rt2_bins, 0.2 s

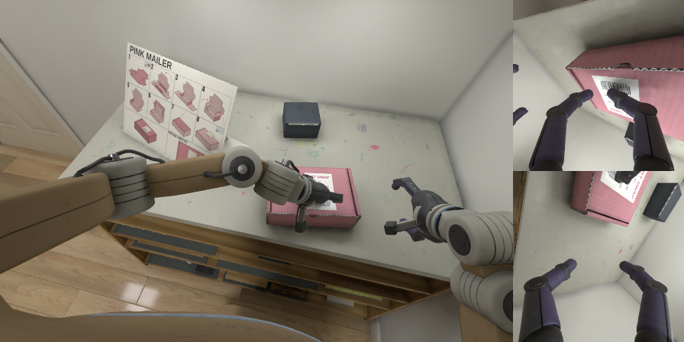R 443 -213 155, 64 9 -77, 67 43 61, 66, tips 0 -42 146, 0 41 147. L 450 -64 96, 43 -51 -74, 13 85 -51, 21, tips 0 22 148, 0 -16 147. Base. Head 16 53. Camera 88 20 653, 57 17 -80, 27 -96 0

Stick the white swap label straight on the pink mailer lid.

0 128 128 128 128 128 128 121 128 128 128 128 128 128 126 127 120 128 128 128 222 128 123 127 128 128 128 128 128 128 128 128
